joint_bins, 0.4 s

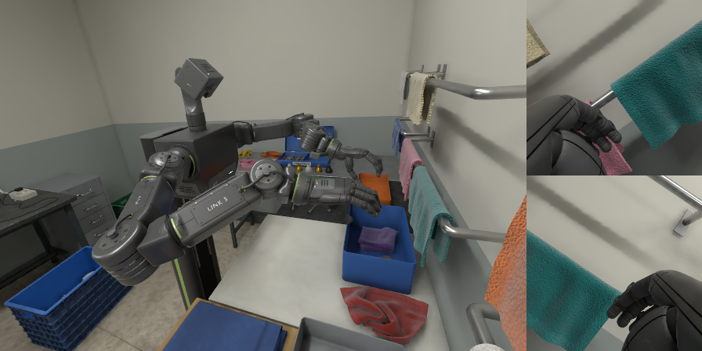R joints 65 65 -52 114 38 -48 57, 615 -253 1176, 59 20 -79, 80 1 60, 44, tips 13 11 104, 18 67 105, 3 68 105, -11 68 102, -23 70 92. L joints 94 25 -89 102 29 -72 88, 628 -3 1148, 50 -16 -85, -87 0 -50, 44, tips 13 -11 105, 18 -67 105, 3 -68 105, -11 -68 102, -23 -70 92. Torso joints 756. Base. Camera 618 -715 1447, -38 84 -38, 92 38 -9

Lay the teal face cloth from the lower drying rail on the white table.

155 102 125 99 141 114 109 139 128 128 128 128 128 128 128 128 128 128 128 128 128 128 128 141 101 139 90 132 138 115 139 128 128 128 128 128 128 128 128 128 128 128 128 128 128 128 129 128 128 128
